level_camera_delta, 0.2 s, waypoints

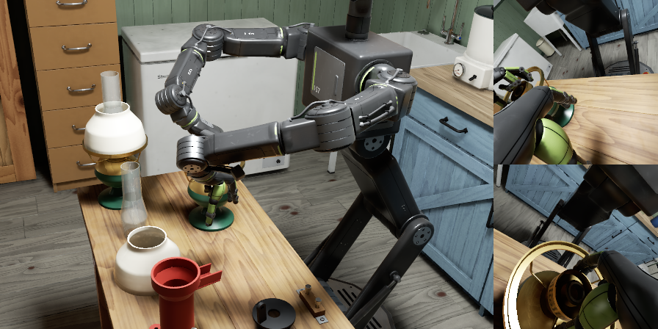R -75 739 1381, 2 100 -2, 97 -2 25, 84, tips 15 -3 124, 23 96 126, 7 96 125, -10 41 63, -22 40 56. L -35 741 1132, 0 100 0, -45 0 -89, 96, tips 15 12 123, 24 -104 125, 7 -106 126, -10 -40 66, -21 -39 60. Base. Camera 939, 2 48 88, 100 -4 0

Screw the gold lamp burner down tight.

R501500499500444501501t500500500i500500500m500501500r500500502l500500502 L500500500t500500501i500498500m500500500r500500500l500500501 B500500500
